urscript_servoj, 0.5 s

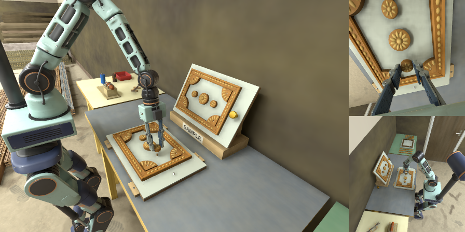R joints 8 33 -30 121 16 24 43, 373 -281 57, 0 -20 -98, 100 1 0, 34. Torso joints 387. Base. Camera 69 -837 558, 50 71 -49, 83 -56 4
servoj([0.1327, 0.5827, -0.5271, 2.1047, 0.2732, 0.4249, 0.7470])
rq_move(192)
set_torso([0.387])
set_base([0.000, 0.000, 0.0000])

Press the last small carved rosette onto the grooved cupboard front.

servoj([0.1419, 0.6064, -0.5195, 2.1052, 0.2834, 0.3997, 0.7477])
rq_move(209)
